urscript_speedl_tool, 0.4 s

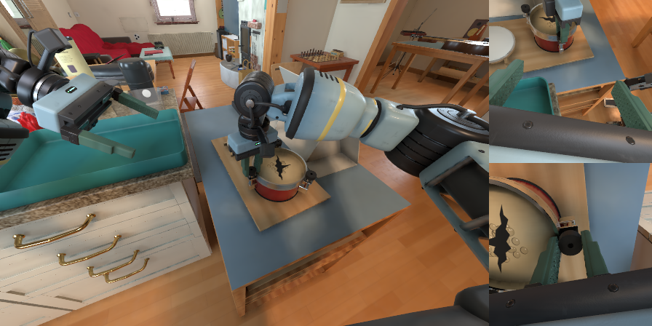R 20 333 322, 0 100 0, -87 -1 -49, 27. L -206 178 282, 83 56 5, 0 10 -100, 110. Base. Head -7 44. Camera 453, 0 69 72, 100 0 0

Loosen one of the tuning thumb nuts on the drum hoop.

speedl(in_tool([0.000, 0.001, -0.001, 0.02, 0.01, -1.12]), a=5) # right
rq_move(170) # right
speedl(in_tool([0.000, 0.000, 0.000, 0.00, 0.00, 0.00]), a=5) # left
rq_move(0) # left
set_base([0.000, 0.000, 0.000])
set_head([0.00, 0.00])
